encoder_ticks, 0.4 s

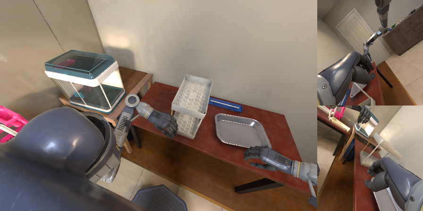R joints 63 55 -80 69 111 -76 -86, 488 -220 800, 5 34 -94, 17 92 34, 20, tips 15 29 124, 21 65 126, 4 64 125, -12 66 122, -28 67 109. L joints 79 18 -59 105 94 -106 -70, 343 146 890, 5 -57 -82, -7 82 -57, 8, tips 15 -35 124, 21 -58 125, 4 -58 126, -12 -59 122, -28 -61 109. Torso joints 524. Base. Head 35 47. Camera 97 43 1385, 56 38 -74, 57 -82 0
2762,2669,1137,2830,3308,1187,1074,20,15,29,124,21,65,126,4,64,125,-12,66,122,-28,67,109,2951,2256,1381,3241,3119,842,1251,8,15,-35,124,21,-58,125,4,-58,126,-12,-59,122,-28,-61,109,524,0,0,2048,2441,2588

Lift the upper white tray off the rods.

2766,2669,1136,2835,3307,1187,1075,20,15,29,125,21,65,125,4,64,125,-12,66,122,-28,67,109,2954,2254,1381,3245,3119,839,1252,7,15,-35,124,21,-58,126,4,-58,125,-13,-59,122,-28,-61,109,524,101,51,2111,2441,2588
